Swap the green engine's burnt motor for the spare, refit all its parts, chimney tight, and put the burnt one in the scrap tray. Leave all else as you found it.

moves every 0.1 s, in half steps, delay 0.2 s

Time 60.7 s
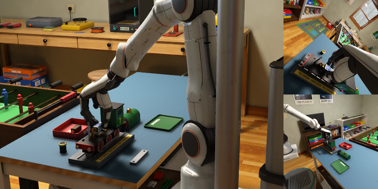C518 R457646633504599513410498544019t522546676i534586678m509586678r485561580l469559572e532531537

R502504498
R502508500
R502510500
R500508500
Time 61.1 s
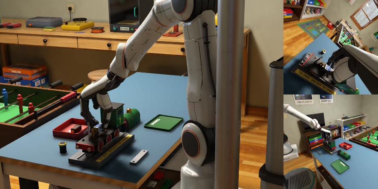C518 R457647633505599513410499543019t522546676i534586678m509586678r485561580l469559572e532531538

R500508498
R502508498
R502510500
R502510500
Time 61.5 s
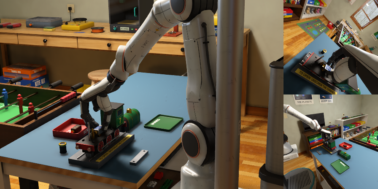C518 R457650633505599513410499543019t522546676i534586678m509586678r485561580l469559572e531531539

hold
R502498500
hold
hold
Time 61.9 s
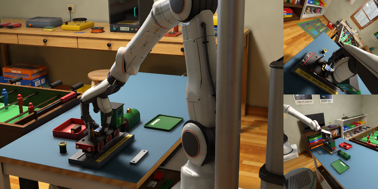C518 R457650633505599513410499543019t522546676i534586678m509586678r485561580l469559572e531531539

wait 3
R502500498t501511497i499494498m500495498
Rt500502500i500499500m500499500
Rt500499500i500501500m500501500
Rt500499500i500501500m500501500
Rt500498500i500502500m500502500
R500498500t500498500i500502500m500502500
R500490500t500493500i500508500m500507500r500499502l501498503
R502478500t500493500r500499505l500498505
